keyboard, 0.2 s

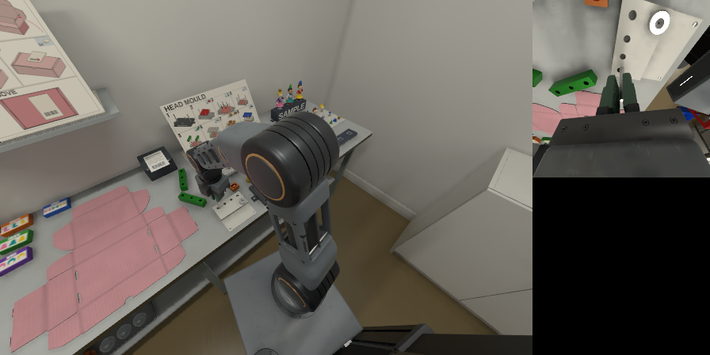R -175 527 370, 0 100 0, 89 0 -46, 9. Base. Head -27 49. Camera 611, 0 76 65, 100 0 0

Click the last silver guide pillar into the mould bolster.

> r3 x9
